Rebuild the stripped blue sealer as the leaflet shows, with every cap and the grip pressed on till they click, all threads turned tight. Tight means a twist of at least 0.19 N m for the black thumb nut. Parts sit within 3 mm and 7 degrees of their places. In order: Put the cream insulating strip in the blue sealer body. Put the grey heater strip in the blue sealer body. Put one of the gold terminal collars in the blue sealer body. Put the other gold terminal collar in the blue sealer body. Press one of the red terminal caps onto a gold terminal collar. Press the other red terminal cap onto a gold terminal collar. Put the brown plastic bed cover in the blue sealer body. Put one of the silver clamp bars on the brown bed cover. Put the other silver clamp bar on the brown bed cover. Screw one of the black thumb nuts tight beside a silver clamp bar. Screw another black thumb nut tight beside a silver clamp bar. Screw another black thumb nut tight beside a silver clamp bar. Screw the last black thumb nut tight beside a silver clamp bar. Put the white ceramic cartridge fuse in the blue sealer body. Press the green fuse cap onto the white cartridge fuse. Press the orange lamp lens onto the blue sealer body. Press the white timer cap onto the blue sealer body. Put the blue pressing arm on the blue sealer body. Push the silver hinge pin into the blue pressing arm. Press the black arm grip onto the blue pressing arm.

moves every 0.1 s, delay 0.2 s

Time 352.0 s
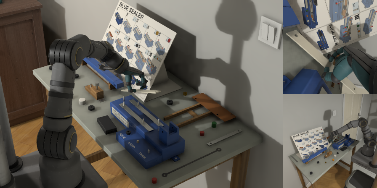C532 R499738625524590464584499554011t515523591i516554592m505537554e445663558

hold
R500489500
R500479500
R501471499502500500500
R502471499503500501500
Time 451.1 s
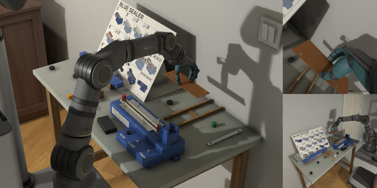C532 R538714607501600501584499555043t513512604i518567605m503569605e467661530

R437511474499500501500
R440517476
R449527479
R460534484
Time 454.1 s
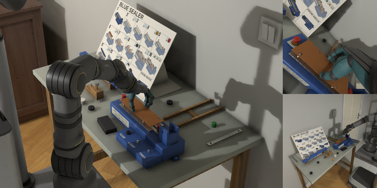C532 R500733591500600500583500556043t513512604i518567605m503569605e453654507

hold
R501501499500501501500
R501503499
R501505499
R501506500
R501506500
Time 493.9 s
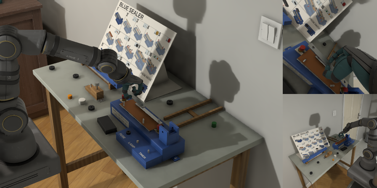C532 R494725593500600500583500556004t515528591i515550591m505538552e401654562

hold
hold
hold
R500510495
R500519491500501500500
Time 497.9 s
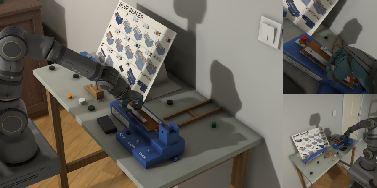C532 R494738590495600508588500547003t512528590i515550591m505538552e406655562

R501505500t504517489
hold
hold
hold
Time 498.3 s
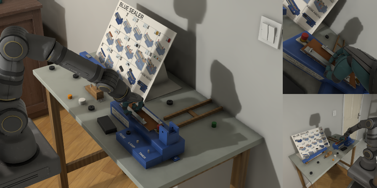C532 R494740590495600508588500547003t513528590i515550591m505538552e407655562

R500500500t503513493i503487493
Rt501505498i501495498
Rt500499500i500501500
Rt500498500
Rt500497500i500502500
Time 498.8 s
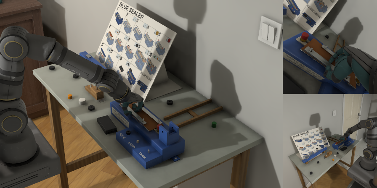C532 R494740590495600508588500547004t513528590i515550592m505538552e406655562

Rt500497500i500503500
Rt500494500i499506500m500499501
Rt501496500m500499505
Rm500498506
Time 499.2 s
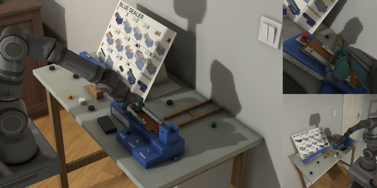C532 R494740590495600508588500547007t513525590i515552592m505538552e406655562

Ri500501500m500499506
Rm500500505
Rm500500504
hold
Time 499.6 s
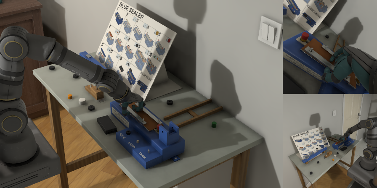C532 R494740590495600508588500547012t514522590i514557592m505536559e406655562

hold
R501490500
R501480500
R501475500
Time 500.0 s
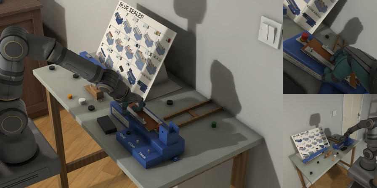C532 R494740590495600508588500547012t514522590i514557592m505536562e406655562

R500479499
R500486499
hold
hold
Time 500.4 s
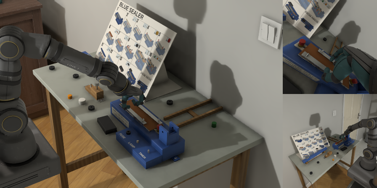C532 R494732590495600508588500547012t514522590i514557592m505536562e403655561

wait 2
Rt501499501i500501502m500500501
Rt501495507i499507508m499501510
Rt500483513i501519513m498512529
Rt501473512i502525510m498532539
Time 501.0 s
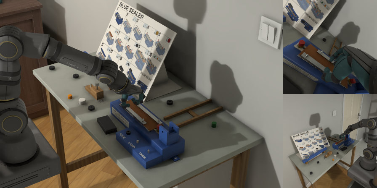C532 R494732590495600508588500547015t514520592i514560595m505536565e403655561

Rt499475506i504521504m499549531
Rt498483500m500537515
Ri502506499m500524502
Rm500511499
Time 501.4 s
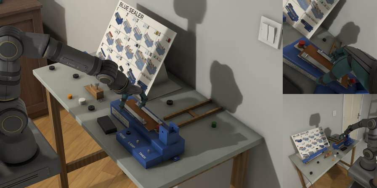C532 R494732590495600508588500547072t514494604i516585605m503573605e403655561

hold
Rm500503500
hold
hold
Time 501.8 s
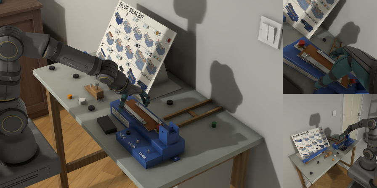C532 R494732590495600508588500547080t512489603i518589604m503590605e403655561

R501498501t500502501i500499501m500499500
R505491504t500511501i500490501m500494500
R510484509499501500500t500516501i500484501m500488500
R520481520498502499500t500512501m500488500
R529482530498503499500t501508500i500490500m500488500
R537487539498503499500i500489500m500488500
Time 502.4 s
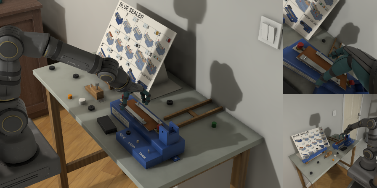C532 R495729591495600508588500547072t512497604i518579606m503584605e403655561

R542493543498504499500t500501498i500495500m500488500
R544498546498504498500t500506499i500495500m500495500
R545501547498504498500t500510500i500497500m500495500
R545505547497504498500t500508500i500494500m500498500
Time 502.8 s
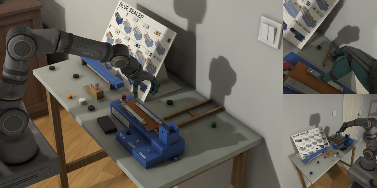C532 R506724603496600505590501544049t513505605i518567605m503569605e412657566

R544510545497504498500t500501500i500498500m500498500
R539520540498504498500t500501500i500498500m500499500
R531530532498504498500t501513498i500492499m500495499
R520537520t500502500i500501500m500499500
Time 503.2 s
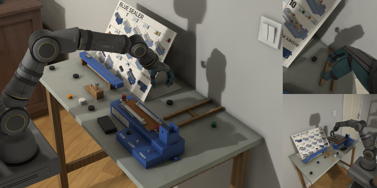C532 R523726620498600501592501539038t513513604i517562605m503564605e430669580

R510539510
R504533503
R501525500m500501500
R500514500
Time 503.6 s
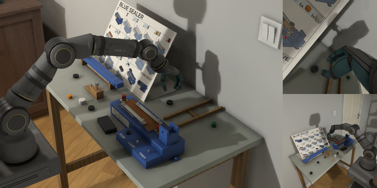C532 R529738627499600500593501536033t513516604i518562605m503563605e436676585

R500507499
hold
hold
hold
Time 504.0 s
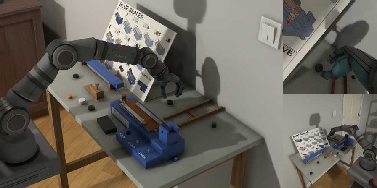C532 R529743627499600500593501536036t513515604i518563605m503563605e436677586

R499508502
R498517504
R498523504
R499521502
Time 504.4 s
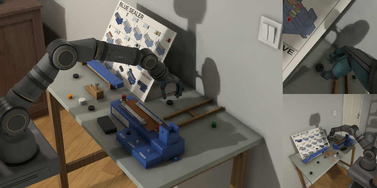C532 R529745628500600500593500536036t513515605i518563605m503563605e436677586

R499514501
R500507500
hold
hold
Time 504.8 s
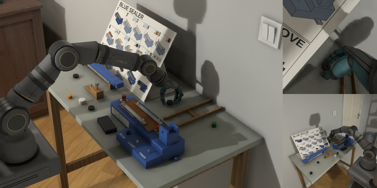C532 R529752629500600500593500536036t513515605i518563605m503563605e437679587

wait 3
R500499500
hold
hold
Rt500505500i500495500m500495500
hold
Rt500505500i500495500m500495500
Rt500505500i500495500m500495500
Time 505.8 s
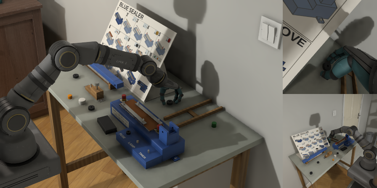C532 R529752629500600500593500536031t513517605i517561605m503561605e438679587

Rt500504500i500495500m500495500
Rt500504500i500495500m500495500
Rt500499500m500495500
Rt500503499m500499499
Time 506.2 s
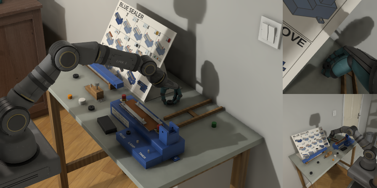C532 R529752629500600500593500536021t513522605i518555606m503555605e438679587

Rt501510497i500495498m500499499
Rt501517495i500492497m500498498
Rt501517495i500490496m500495498
hold
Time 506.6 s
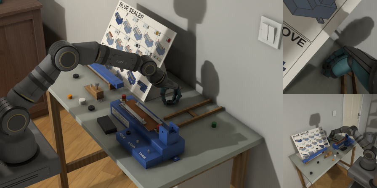C532 R529752629500600500593500536019t513522604i518554606m503554605e438679587

Ri499490497
hold
hold
R500487499500501500500
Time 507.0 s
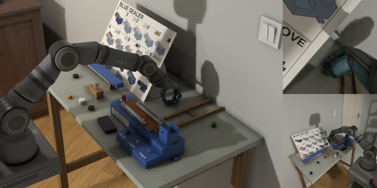C532 R529752629500600500593500536017t513524604i518553605m503554605e438679587

R500474499500502500500
R499458498500505499500
R497448496500509500500
R493441489500512500500
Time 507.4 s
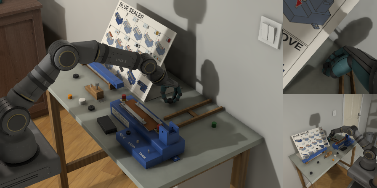C532 R529748629500600500594500535017t513524604i518553605m503554605e437678587

R487440482500513500500
R480452470500512500500
R473468461500511500500
R471484457500510500500
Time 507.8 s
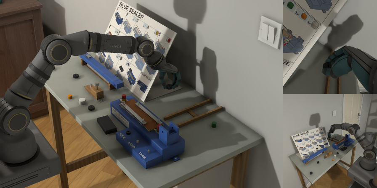C532 R527730626500600500597500524017t513524604i518553605m503554605e430672586

R473493460500508500500
R479498469499506501500
R486500479
R493501489499502501500
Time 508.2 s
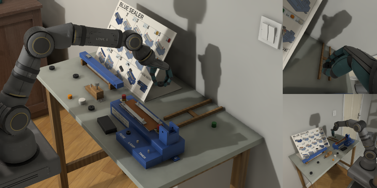C532 R518721612501600501599499512017t513524604i518553605m503554605e419662580

hold
hold
hold
R500499500 B500501500
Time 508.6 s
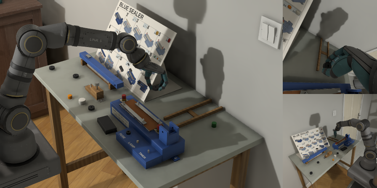C532 R514722607500600500600500509017t513524604i518553605m503554605e415660577

B499510500
B498525500
B496539500
B496545500
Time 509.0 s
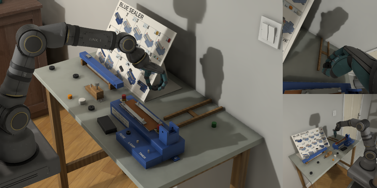C532 R513722608500600500600500509017t513524604i518553605m503554605e414660578

B496542500
B497530500
B499514500
hold
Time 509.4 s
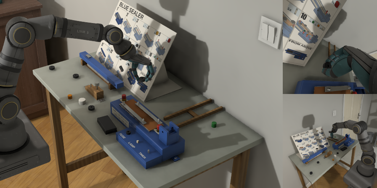C532 R500721625500600499600500509017t513524604i518553605m503554605e402660594

hold
hold
hold
hold
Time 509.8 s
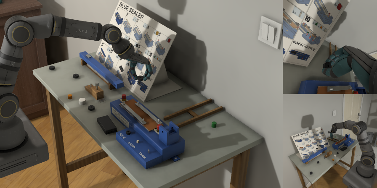C532 R500721625500600500600500509017t513524604i518553605m503554605e402660595

hold
R495500493500502500500
R490500485500505500500
R482500475500508500500
R477501467500510500500
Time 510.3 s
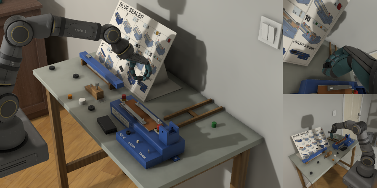C532 R499721624500600500600500507017t513524604i518553605m503554605e401660594

R473503461500512500500
R472506459500514500500
R476513465500514500500
R481519473500512501500
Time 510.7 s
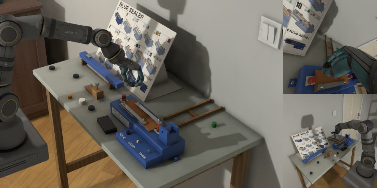C532 R491722613500600500600500495017t513524604i518553605m503554605e394656588

R489522484500509501500
R495520492
R499513497500503500500
R500506499
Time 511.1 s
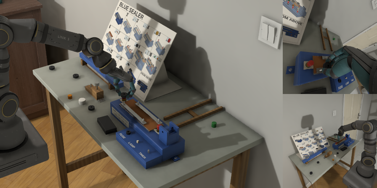C532 R485729604500600500598500481017t513524604i518553605m503554605e389655582

hold
hold
hold
hold
hold
